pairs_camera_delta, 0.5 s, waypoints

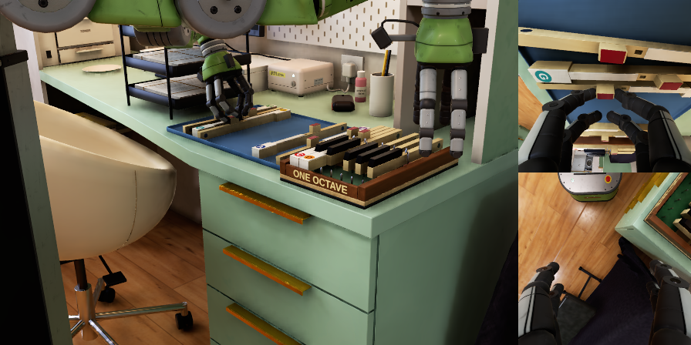R 238 -57 795, 3 94 35, 19 -35 92, 126, tips 18 -74 147, 18 74 147, -18 74 147, -18 -74 147. L -54 -138 1400, 33 95 -1, 75 -25 62, 21, tips 19 19 146, 18 -18 146, -18 -11 144, -18 11 144. Base. Camera 407, -3 -94 -35

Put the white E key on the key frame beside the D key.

R: position x=+0 y=+0 z=+0 rotation rx=+0.1 ry=+0.0 rz=+0.0 | L: position x=-1 y=-13 z=-5 grip=-17 thumb thumb_x=-1 thumb_y=-28 thumb_z=-14 index index_x=+0 index_y=+39 index_z=-22 middle middle_x=+0 middle_y=+30 middle_z=-17 ring ring_x=+0 ring_y=-29 ring_z=-17 | base forward=+0 left=+0 turn_left=+0.0
